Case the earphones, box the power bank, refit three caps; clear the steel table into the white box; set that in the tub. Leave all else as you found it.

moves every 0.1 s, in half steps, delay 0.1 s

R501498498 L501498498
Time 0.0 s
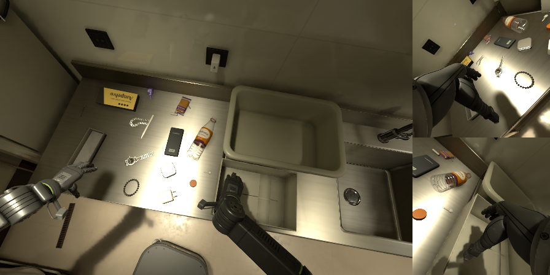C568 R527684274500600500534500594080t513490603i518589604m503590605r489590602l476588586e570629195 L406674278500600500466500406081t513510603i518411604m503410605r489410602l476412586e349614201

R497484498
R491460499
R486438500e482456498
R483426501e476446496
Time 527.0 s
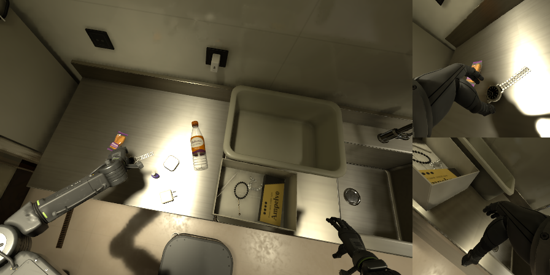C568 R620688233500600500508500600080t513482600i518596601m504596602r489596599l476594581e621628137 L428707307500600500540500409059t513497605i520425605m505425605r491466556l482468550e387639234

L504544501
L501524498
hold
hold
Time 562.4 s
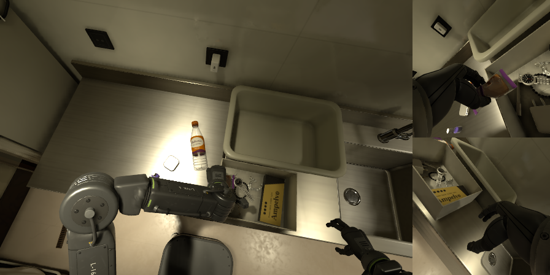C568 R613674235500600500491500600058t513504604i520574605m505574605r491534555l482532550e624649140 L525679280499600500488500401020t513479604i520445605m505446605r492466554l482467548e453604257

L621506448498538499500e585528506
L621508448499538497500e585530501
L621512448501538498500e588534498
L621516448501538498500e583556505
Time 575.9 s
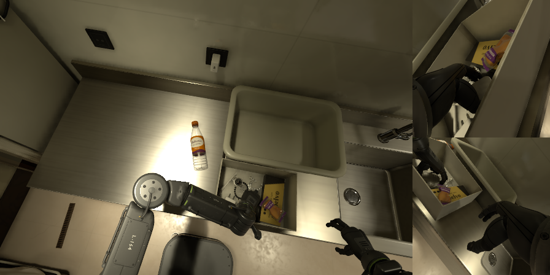C568 R613674235500600500491500600058t513504604i520574605m505574605r491534555l482532550e624649140 L554709263499600499434499425060t512498604i520426605m505426605r491464547l482465542e468643266

Lt500505500r500501503
Lt500503500r500502506l501502505
Li500499500l500501503
Lr500500503
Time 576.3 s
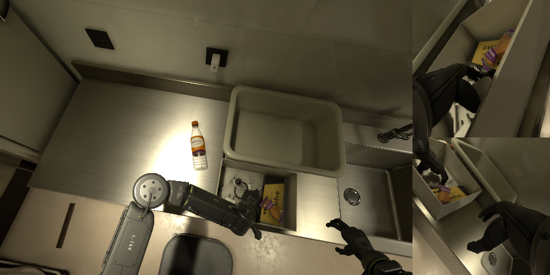C568 R613674235500600500491500600058t513504604i520574605m505574605r491534555l482532550e624649140 L554709263499600499434499425072t512504604i520418605m505419605r491465550l482466546e468643266

Lr500500502l500500501
Lr500500502l501500501
Ll501500501
L498496499r500500502l500500501
Lr500500501l500500502
L498482499
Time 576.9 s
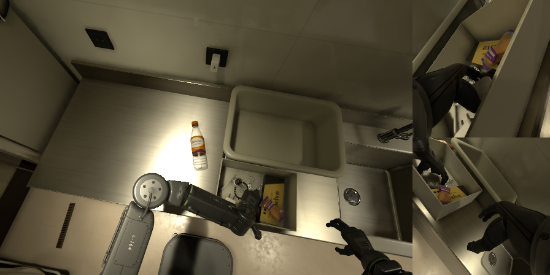C568 R613674235500600500491500600058t513504604i520574605m505574605r491534555l482532550e624649140 L554709263499600499434499425072t512503604i520418605m505419605r492466555l482467549e468643266

L497458498
L497424498
L498392499
L498370499
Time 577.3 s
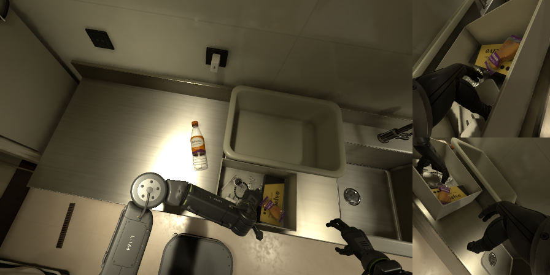C568 R613674235500600500491500600058t513504604i520574605m505574605r491534555l482532550e624649140 L554702263500600500434499425072t512503604i520418605m505419605r492466555l482467550e466638266

L498360499e490404486
L497370498e494396479
L497392498
L499424497
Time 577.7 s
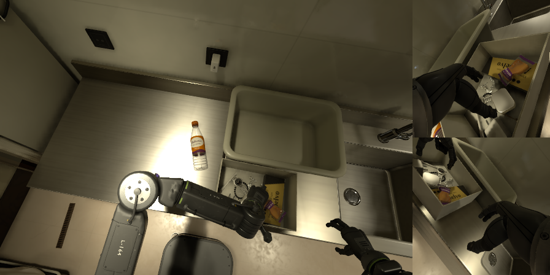C568 R613674235500600500491500600058t513504604i520574605m505574605r491534555l482532550e624649140 L554681264499600500434499425072t512503604i520418605m505419605r492466555l482467550e465623264

L498458499
L498480499
hold
hold
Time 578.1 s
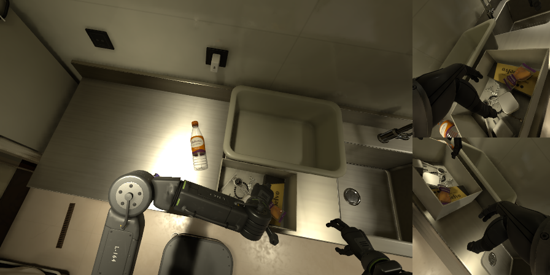C568 R613674235500600500491500600058t513504604i520574605m505574605r491534555l482532550e624649140 L554674264499600499434499425072t512503604i520418605m505419605r492466555l482467550e464620263

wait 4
L496500499
hold
L496500499
hold
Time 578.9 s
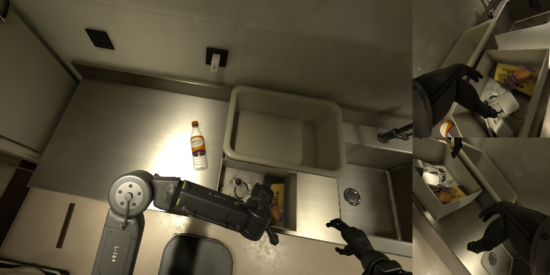C568 R613674235500600500491500600058t513504604i520574605m505574605r491534555l482532550e624649140 L554674264499600499434499425072t512503604i520418605m505419605r492466555l482467550e464620263

hold
L471504505500496500500t500494500i500505500m500506500
L441508513500490500500t500489500i500511500m500511500
L402514524502482501500t500488500i500511500m500512500e422478501
L372520533502476501500t500489500i500511500m500512500e400470496
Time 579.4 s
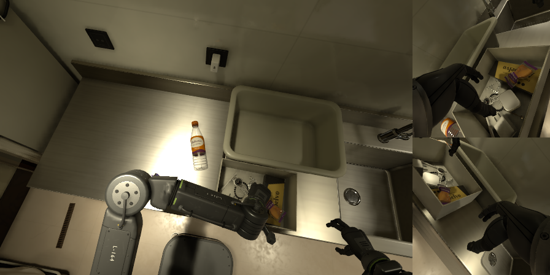C568 R613674235500600500491500600058t513504604i520574605m505574605r491534555l482532550e624649140 L550674264499600500435499424062t512498605i520423606m505424605r492466555l482467550e461621264

L355522538502472501500t500489500i500511500m500512500e380478493
L345524539500470500500t500490500i500510500m500505500e371494489
L342524539500470500500t500497500i500505500m500505500
L342526539500470500500t500497500i500503500
